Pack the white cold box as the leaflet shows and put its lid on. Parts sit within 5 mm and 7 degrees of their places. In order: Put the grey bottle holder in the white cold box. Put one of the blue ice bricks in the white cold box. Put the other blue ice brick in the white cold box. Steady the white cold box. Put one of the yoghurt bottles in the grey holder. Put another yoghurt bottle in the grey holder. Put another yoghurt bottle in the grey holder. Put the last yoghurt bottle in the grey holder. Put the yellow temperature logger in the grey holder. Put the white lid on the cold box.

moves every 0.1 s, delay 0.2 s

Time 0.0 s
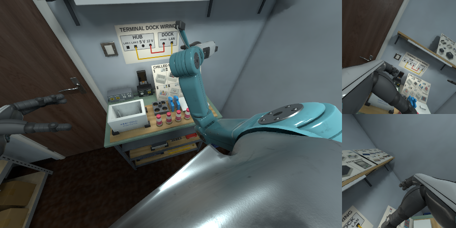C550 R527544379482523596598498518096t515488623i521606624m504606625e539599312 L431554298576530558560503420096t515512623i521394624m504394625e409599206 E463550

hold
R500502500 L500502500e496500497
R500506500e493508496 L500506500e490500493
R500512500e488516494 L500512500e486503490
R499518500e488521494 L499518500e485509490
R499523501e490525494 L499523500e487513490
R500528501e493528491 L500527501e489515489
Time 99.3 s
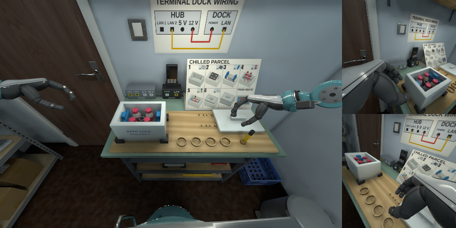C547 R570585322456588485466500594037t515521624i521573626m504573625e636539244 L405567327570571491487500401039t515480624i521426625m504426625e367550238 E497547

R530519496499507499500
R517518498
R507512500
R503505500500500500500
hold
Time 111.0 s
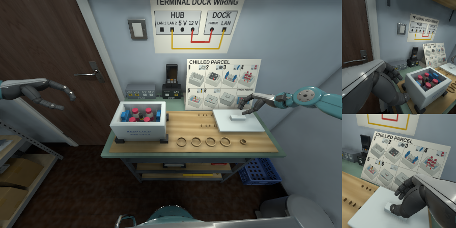C547 R592603353450587500500500600025t515527624i522567625m504567625e631545260 L405567327570571491487500401039t515480624i521426625m504426625e367550238 E497547

hold
R500500500
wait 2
R500507500t500496500i500503500m500504500e499499504
R500514501t500492500i500508500m500509500
R500519502
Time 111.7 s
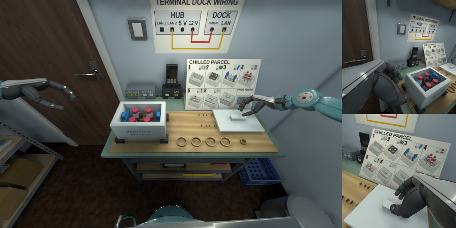C547 R593605353450587500500500600026t515527624i522567625m504567625e631546260 L405567327570571491487500401039t515480624i521426625m504426625e367550238 E497547

R499522502
R500518501
R500512501
R500506500
R500503500
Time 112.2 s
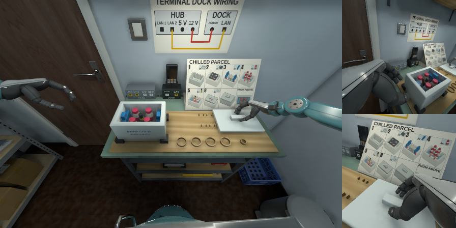C547 R593614354450587500499500600041t515519624i522575625m504576625e629548263 L405567327570571491487500401039t515480624i521426625m504426625e367550238 E497547

hold
hold
Rt500502500i500498500m500497500
Rt500508500i500492500m500492500
Rt500511500i500488500m500488500
Rt500505500i500495500m500495500
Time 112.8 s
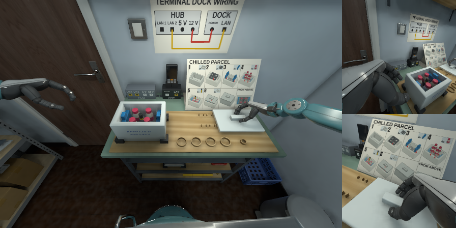C547 R593615354450587500500500600039t515520624i522574625m504574625e629549263 L405567327570571491487500401039t515480624i521426625m504426625e367550238 E497547

Rt501504499i499497499m500498499
Rt501511497i499494498m500497498
Rt502519495i499488497m500494498
Ri500488497
R500498500t502517495i500488496m500494498
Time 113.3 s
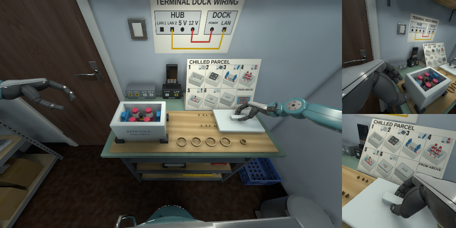C547 R593615354450587500500500600022t515529623i521566625m504566625e629549263 L405567327570571491487500401039t515480624i521426625m504426625e367550238 E497547

R500491500t502518495i500487496m501493498
R498481500i499487496
R490470499
R480463498
R469463497
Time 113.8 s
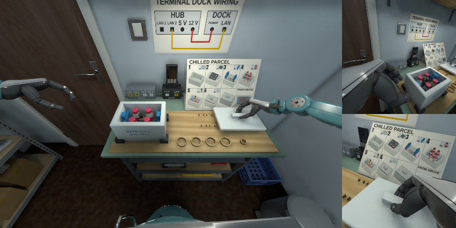C547 R592610354450587500500500600021t515529624i521565625m505565625e630547262 L405567327570571491487500401039t515480624i521426625m504426625e367550238 E497547

R460467497
R455471496
R452475496e496492510
R450478496e493491516
R449480495500500501500e491492519
